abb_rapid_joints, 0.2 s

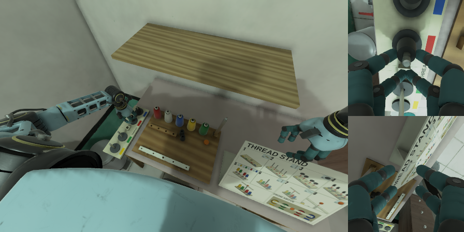R joints 79 82 -74 130 -88 95 23, 361 -300 335, -1 0 -100, -91 -41 1, 29, tips 19 -23 131, 19 23 131, -19 23 131, -19 -23 131. L joints 16 64 -40 93 -118 71 -69, 403 398 74, 0 0 -100, 1 -100 0, 22, tips 18 20 131, 19 -19 131, -19 -5 131, -19 6 131. Torso joints 844. Base. Head 18 58. Camera 119 22 729, 50 16 -85, 31 -95 0
T_ROB_R: MoveAbsJ [79.3,82.3,-74.0,130.1,-87.6,95.3,23.4], vmax, fine, tool0;
T_ROB_R: g_MoveTo 29.5;
T_ROB_R: Set_thumb [18.6,-23.1,131.1];
T_ROB_R: Set_index [18.6,22.5,130.8];
T_ROB_R: Set_middle [-18.6,23.0,131.1];
T_ROB_R: Set_ring [-18.6,-22.6,130.9];
T_ROB_L: MoveAbsJ [15.6,64.1,-40.1,93.2,-117.5,70.8,-69.0], vmax, fine, tool0;
T_ROB_L: g_MoveTo 22.4;
T_ROB_L: Set_thumb [18.3,19.9,130.6];
T_ROB_L: Set_index [18.6,-18.7,130.9];
T_ROB_L: Set_middle [-18.6,-5.4,131.2];
T_ROB_L: Set_ring [-18.6,5.9,131.1];
Set_torso [843.8];
Set_base [0.0,0.0,0.0];
Set_head [17.9,57.9];

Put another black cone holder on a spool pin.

T_ROB_R: g_MoveTo 29.8;
T_ROB_R: Set_thumb [18.6,-22.9,131.0];
T_ROB_R: Set_index [18.6,22.9,130.9];
T_ROB_R: Set_middle [-18.6,23.0,130.7];
T_ROB_R: Set_ring [-18.6,-22.3,130.7];
T_ROB_L: MoveAbsJ [15.3,63.2,-40.7,92.1,-118.5,69.7,-69.1], vmax, fine, tool0;
T_ROB_L: g_MoveTo 21.2;
T_ROB_L: Set_thumb [18.3,20.9,130.6];
T_ROB_L: Set_index [18.6,-19.7,130.9];
T_ROB_L: Set_middle [-18.6,-6.4,131.2];
T_ROB_L: Set_ring [-18.6,6.9,131.1];
Set_base [-0.1,-0.1,0.0];
Set_head [17.8,57.9];
